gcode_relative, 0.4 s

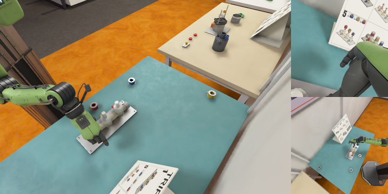R 584 -333 67, 9 11 -99, 74 -67 -1, 49, tips 20 3 125, 15 91 126, 6 44 74, -10 40 66. Base. Camera 835 -564 641, -15 61 -77, 98 20 -4

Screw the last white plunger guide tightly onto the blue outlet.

G91 G1 X-20.9 Y-34.2 Z-0.4 A0.0 B0.1 C-7.1 S46.5
M100 (thumb) -3.1 -1.2 -0.1
